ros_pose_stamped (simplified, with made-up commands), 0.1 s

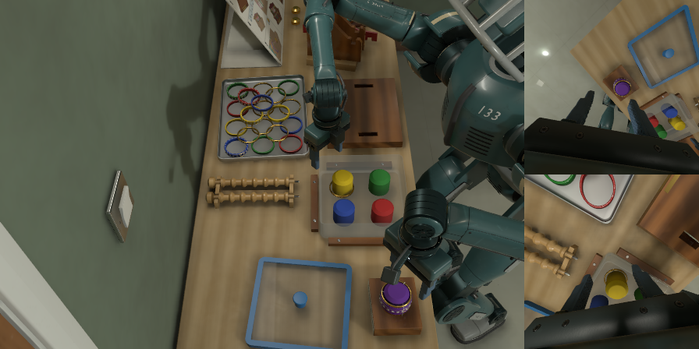R 397 -144 87, 1 1 -100, -94 -33 -1, 70. L 450 309 247, -1 0 -100, 25 -97 0, 60. Base. Camera 816 716 1209, -17 -60 -78, -92 37 -8
right_pose: {position: {x: 0.3974, y: -0.1440, z: 0.0874}, orientation: {x: -0.816, y: 0.578, z: 0.000, w: 0.004}}
right_gripper: {position: 0.0700}
left_pose: {position: {x: 0.4502, y: 0.3088, z: 0.2473}, orientation: {x: -0.992, y: -0.124, z: 0.004, w: 0.001}}
left_gripper: {position: 0.0604}
base: {forward: 0.0000, left: 0.0000, turn_left: 0.000}

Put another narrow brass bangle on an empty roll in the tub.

right_pose: {position: {x: 0.4145, y: -0.1963, z: 0.0854}, orientation: {x: -0.819, y: 0.574, z: -0.003, w: 0.001}}
left_pose: {position: {x: 0.4502, y: 0.3089, z: 0.2470}, orientation: {x: -0.992, y: -0.124, z: 0.004, w: 0.001}}
base: {forward: -0.0003, left: 0.0000, turn_left: 0.000}
